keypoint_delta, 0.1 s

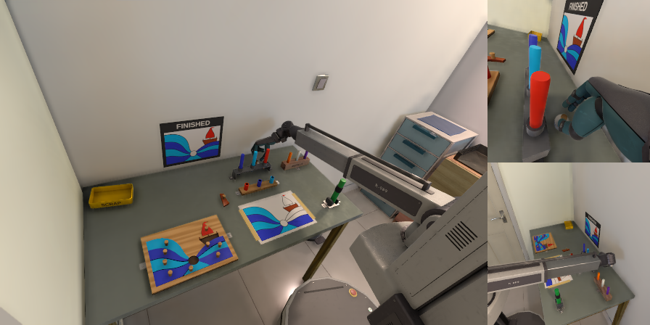R 190 802 1057, -16 92 -35, -98 -10 19, 23, tips 15 28 122, 23 65 123, 7 66 123, -9 31 78, -19 32 70. Base. Camera 851, 9 62 78, 99 -14 0

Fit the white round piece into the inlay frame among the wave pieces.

R500514501490498501511500497t500506500i500494499m500494500r500500500l500500500 B500500500
